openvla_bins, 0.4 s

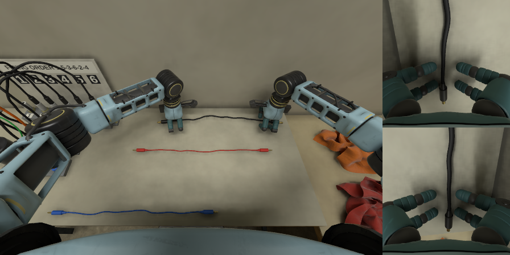R 305 -16 700, 0 54 84, 16 -83 53, 28, tips 19 -22 109, 19 22 109, -19 22 109, -19 -22 109. L -68 -17 701, 0 54 84, 16 83 -53, 28, tips 19 22 109, 19 -22 109, -19 -22 109, -19 23 109. Base. Head 0 57. Camera 572, 0 -54 -84

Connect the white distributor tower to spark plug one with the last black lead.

128 128 128 128 128 128 27 128 133 128 128 123 128 128 123 128 128 133 128 128 128 128 128 128 128 28 128 123 128 128 133 128 128 133 128 128 123 128 128 128 128 128 128
